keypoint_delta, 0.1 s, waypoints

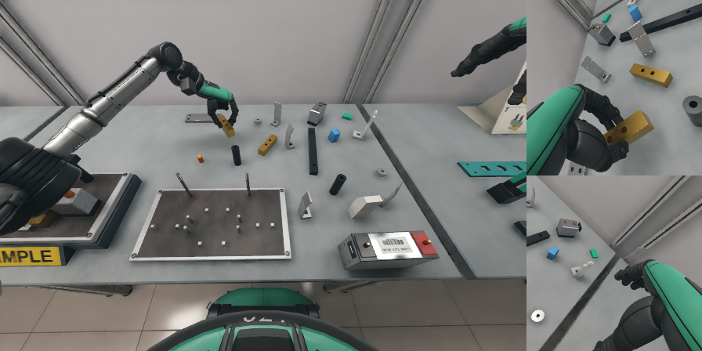R 438 161 356, -1 100 -1, -18 0 98, 96, tips 15 -12 123, 21 106 124, 4 106 125, -13 107 122, -28 104 102. L -123 345 486, -1 100 0, -88 -1 -48, 19, tips 16 -29 124, 24 -63 125, 6 -63 125, -10 -42 56, -22 -42 51. Base. Head 0 45. Camera 435, 0 79 61, 100 0 0

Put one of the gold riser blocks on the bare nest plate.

R499499498502502504501499504t500500500i500500500m500500500r500500500l500500500 L500499500514500507487500493t502480494i499510496m500510495r500500500l501501501 B481525502 E502499
